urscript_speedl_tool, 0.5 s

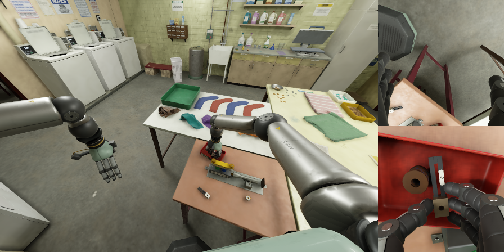R 174 759 514, 5 100 -2, 92 -5 -38, 16, tips 0 -18 145, 23 13 146, 0 16 147, -23 15 146. L -350 524 307, 0 100 1, -41 -1 91, 126, tips 0 76 145, 23 -74 147, 0 -74 147, -23 -74 147. Base. Camera 1657, 0 69 73, 100 0 0

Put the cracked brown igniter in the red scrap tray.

speedl(in_tool([0.001, -0.001, 0.028, 0.00, 0.00, 0.00]), a=5) # right
rq_move(252) # right
set_thumb([0.000, 0.000, 0.000]) # right
set_index([0.000, 0.000, 0.000]) # right
set_middle([0.000, 0.000, 0.000]) # right
set_ring([0.000, 0.000, 0.000]) # right
speedl(in_tool([0.000, -0.001, 0.000, 0.00, 0.00, 0.00]), a=5) # left
rq_move(0) # left
set_thumb([0.000, 0.000, 0.000]) # left
set_index([0.000, 0.000, 0.000]) # left
set_middle([0.000, 0.000, 0.000]) # left
set_ring([0.000, 0.000, 0.000]) # left
set_base([0.000, 0.000, 0.000])
